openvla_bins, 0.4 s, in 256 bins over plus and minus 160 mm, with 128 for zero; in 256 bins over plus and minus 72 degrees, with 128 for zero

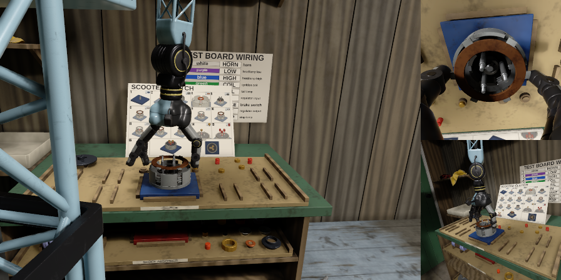R -116 56 888, -6 96 28, -100 -6 -1, 116, tips 0 -72 176, 30 105 171, 0 68 178, -30 106 171. Camera 405, 4 -96 -28

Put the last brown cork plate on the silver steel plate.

127 132 129 128 128 127 170 128 128 128 128 128 128 128 128 128 128 128 128
